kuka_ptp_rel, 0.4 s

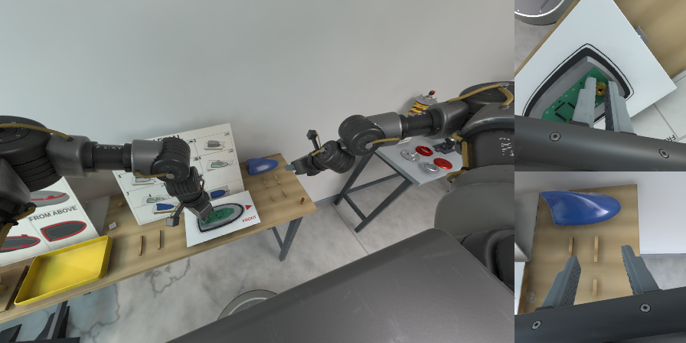R joints 100 61 -118 133 -44 -42 -46, 511 -308 145, 65 14 -74, 21 -98 0, 50. L joints 94 8 -112 105 -68 -2 131, 453 67 60, 0 0 -100, 82 58 0, 12. Torso joints 781. Base. Camera 124 -25 625, 63 -22 -75, -32 -95 0

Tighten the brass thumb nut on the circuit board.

R: PTP_REL {A1 0.10, A2 0.01, A3 -0.01, A4 0.11, A5 -0.12, A6 -0.02, A7 0.14}
L: PTP_REL {A1 3.07, A2 -1.25, A3 -4.67, A4 0.85, A5 5.10, A6 1.74, A7 -48.09}
L: GRIP(9.3)
